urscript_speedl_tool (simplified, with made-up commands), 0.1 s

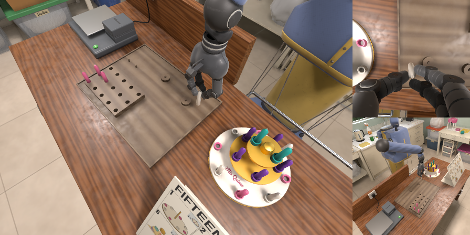R 83 460 367, -4 100 2, -66 -4 75, 3, tips 0 -15 176, 15 14 178, -15 7 176. Camera 594, 0 86 50, 100 0 0

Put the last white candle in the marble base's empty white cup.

speedl(in_tool([-0.068, -0.230, 0.006, 0.02, 0.02, -0.70]), a=5)
rq_move(255)
set_thumb([0.000, 0.000, 0.000])
set_index([0.000, 0.000, 0.000])
set_middle([0.000, 0.000, 0.000])
